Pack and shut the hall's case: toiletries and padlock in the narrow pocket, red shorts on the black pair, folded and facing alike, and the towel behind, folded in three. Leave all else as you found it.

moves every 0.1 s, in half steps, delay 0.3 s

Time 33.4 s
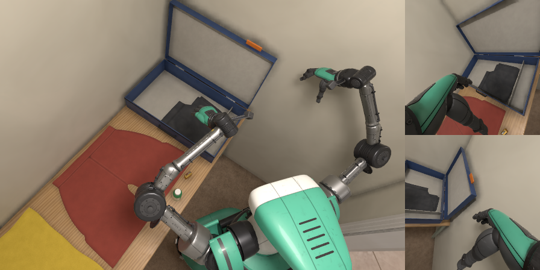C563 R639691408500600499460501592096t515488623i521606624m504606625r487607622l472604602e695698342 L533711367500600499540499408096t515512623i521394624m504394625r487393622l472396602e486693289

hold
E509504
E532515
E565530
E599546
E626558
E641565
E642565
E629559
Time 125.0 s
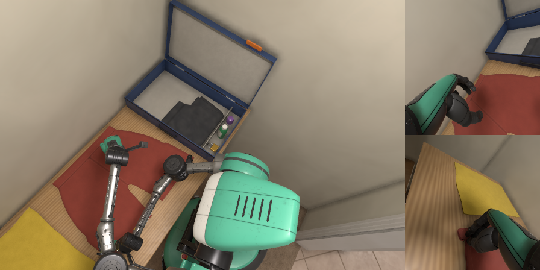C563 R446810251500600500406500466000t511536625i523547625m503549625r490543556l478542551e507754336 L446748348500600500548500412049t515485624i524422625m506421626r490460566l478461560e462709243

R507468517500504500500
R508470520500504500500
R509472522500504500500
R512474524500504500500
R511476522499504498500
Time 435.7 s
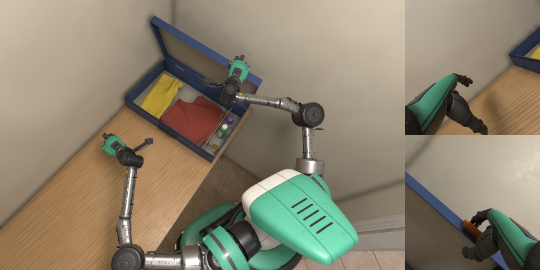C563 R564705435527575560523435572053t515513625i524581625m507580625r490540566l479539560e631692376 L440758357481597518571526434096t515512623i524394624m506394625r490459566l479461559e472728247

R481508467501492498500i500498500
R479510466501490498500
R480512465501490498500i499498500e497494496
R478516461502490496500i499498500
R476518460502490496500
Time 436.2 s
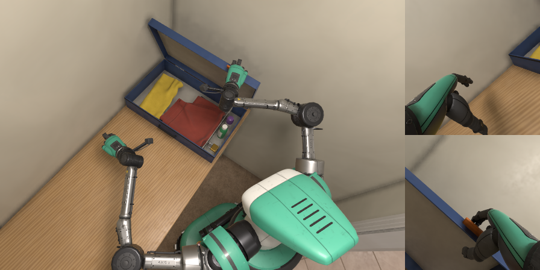C563 R561707430525575562520434572053t515513625i524582625m507580625r490540566l479539560e630693376 L440758357481597518571526434096t515512623i524394624m506394625r490459566l479461559e472728248

R474520459501488498500i500498500
R475522462501488498500
R477524463502490496500
R479524464502490496500e488490493
R477526463501490498500e486480488
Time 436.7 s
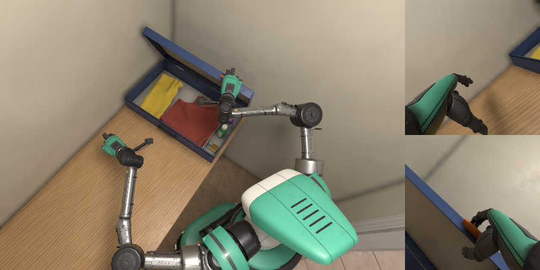C563 R555711421521573565511432573053t515513625i523580625m507580625r490540566l479539560e629692376 L440758357481597518571526434096t515512623i524394624m506394625r490459566l479461559e472728248

R478528465501490498500e485476485
R478530465501490498500i500501500e483480486
R479532466501490498500e481482485
R480534469501490498500e480480482
R479534471501490498500e478480481
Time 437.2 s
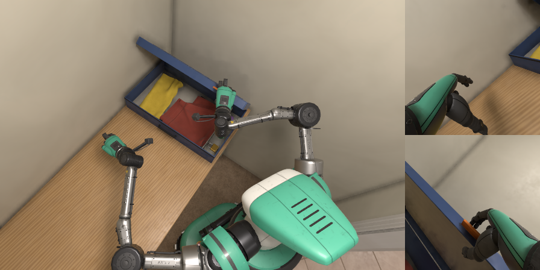C563 R549718411516572568503431572052t515513625i523579625m507580625r490540566l479539560e625690374 L440758357481597518571526434096t515512623i524394624m506394625r490459566l479461559e472728247

R479532471501490498500e478480481
R484534471501492498500e477492488
R485536474501492498500
R485536476501492498500t500501500
R487528482
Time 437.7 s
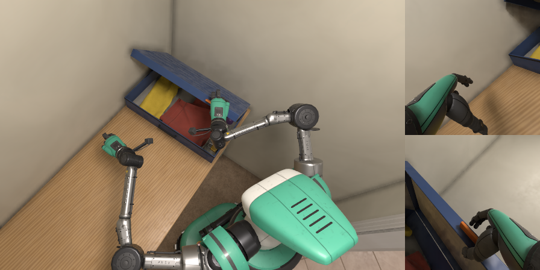C563 R544727403511570570495430571053t515513625i523580625m507580625r490540566l479539560e620685370 L440758357481597518571526434096t515512623i524394624m506394625r490459566l479461559e472728248

R490522485502496501500
R492518489500496500500
R495514493500496500500
R497506496t499502499
hold
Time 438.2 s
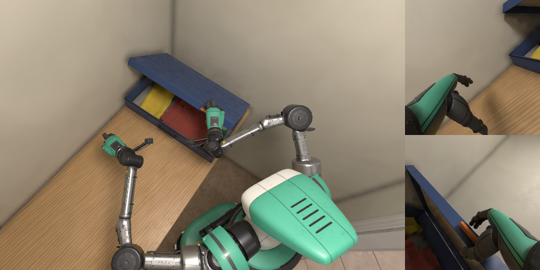C563 R540735398508569572491429570053t515513625i523580625m507580625r490540566l479539560e615687370 L440758357481597518571526434096t515512623i524394624m506394625r490459566l479461559e472728248

hold
hold
hold
Rt500502500
R503498499
hold
Rt499502501
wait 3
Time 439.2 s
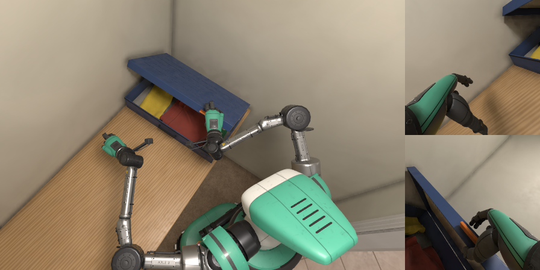C563 R539737397506569572490429569053t515513624i523580625m507580625r490540566l479539560e614688370 L440758357481597518571526434096t515512623i524394624m506394625r490459566l479461559e472728248

hold
hold
Rt499503499
hold
hold
hold
hold
hold
Rt498503500
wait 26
Rt499504500
hold
hold
hold
hold
hold
Rt499503499
hold
hold
hold
hold
hold
Rt499503500
hold
hold
hold
Rt498502500
hold
Rt498502501
hold
Rt499503500
hold
hold
hold
hold
hold
hold
hold
hold
hold
Rt500503499
hold
hold
Rt499502500
hold
hold
hold
hold
hold
hold
hold
hold
hold
hold
hold
hold
hold
hold
hold
hold
hold
hold
hold
hold
hold
hold
hold
hold
Rt499503501
hold
hold
hold
Rt499503499
hold
hold
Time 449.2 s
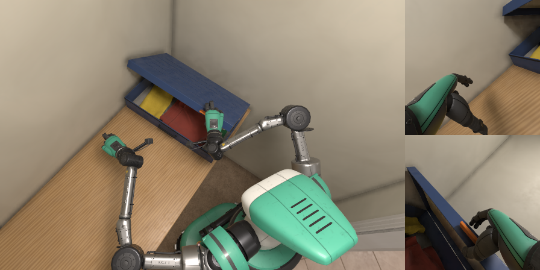C563 R539737397506569572490429569052t515513625i523580625m507580625r490540566l479539560e614688370 L440758357481597518571526434096t515512623i524394624m506394625r490459566l479461559e472728248

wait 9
R497504496t498502499
R496514491501498498500
R491526486501494498500
R489534483501494498500t500501500e480510499
R487538482503494499500e475510496
R487542482503494499500t500500501e474514497
R487544482501492498500e475522500
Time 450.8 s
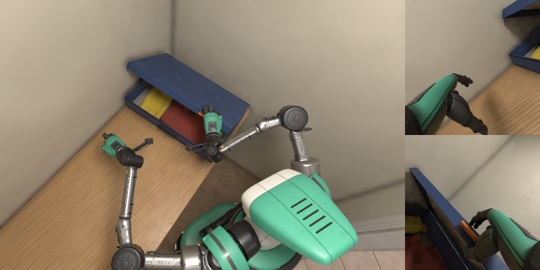C563 R538741395505569572488429569051t514515624i523580625m507580625r490540566l479539560e612689370 L440758357481597518571526434096t515512623i524394624m506394625r490459566l479461559e472728248

R487544482500494500500t501500500e477522501
R489546483500494500500e476520498
R488544484
R489544483501496498500
R489544483501496498500
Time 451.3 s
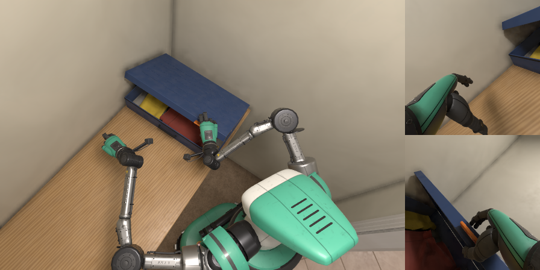C563 R535752390502568574484428567052t514513624i523580625m507580625r490540566l479539560e606693369 L440758357481597518571526434096t515512623i524394624m506394625r490459566l479461559e472728248

R490542485500494500500
R491540486500496500500
R493536487
R492534489500498500500e479518493
R494530490500498500500
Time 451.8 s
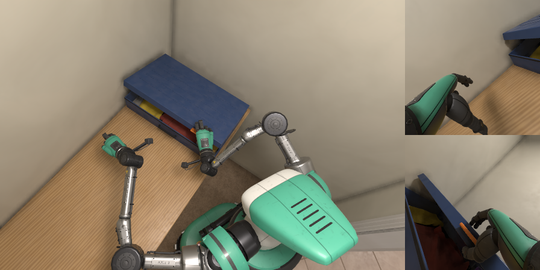C563 R532763386499567574480427566052t515513624i523580625m507580625r490540566l479539560e599700369 L440758357481597518571526434096t515512623i524394624m506394625r490459566l479461559e472728248

R496526491t500501501
R498524492500498500500
R497522494
R497518494t500502500
R497518494
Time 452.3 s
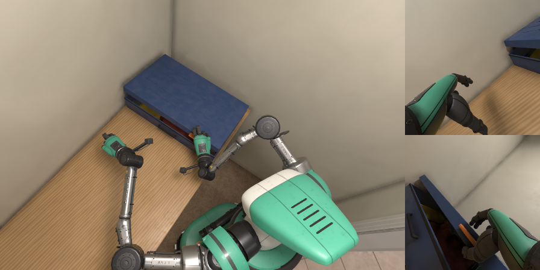C563 R530772383498567574479427565053t515513625i523580625m507580625r490540566l479539560e594705368 L440758357481597518571526434096t515512623i524394624m506394625r490459566l479461559e472728248

R498516495t500503499
R498516495
R497516496
R497516496
R497514496t499501500
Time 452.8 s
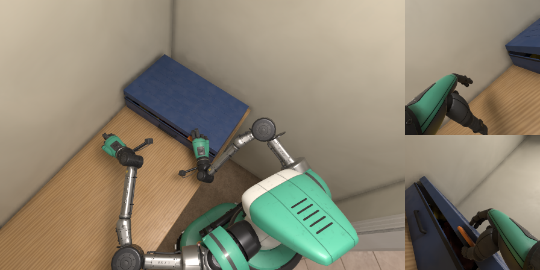C563 R529776382498567574479427565052t516513625i523580625m507580625r490540566l479539560e592710367 L440758357481597518571526434096t515512623i524394624m506394625r490459566l479461559e472728248

R499512497
R499512497e502518505
R499512497t499501500e502522505
R499510497e502520505
R499506497e499512502
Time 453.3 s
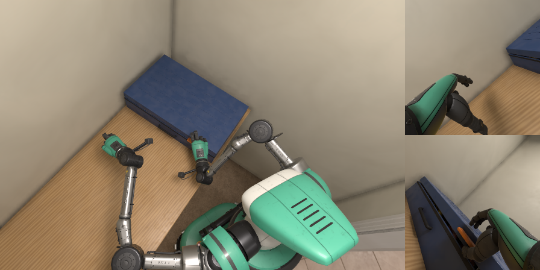C563 R529780381498567574479427565052t516514624i523580625m507580625r490540566l479539560e590713366 L440758357481597518571526434096t515512623i524394624m506394625r490459566l479461559e472728248

Rt499501500e496506498
Rt500499500
hold
hold
R500500500
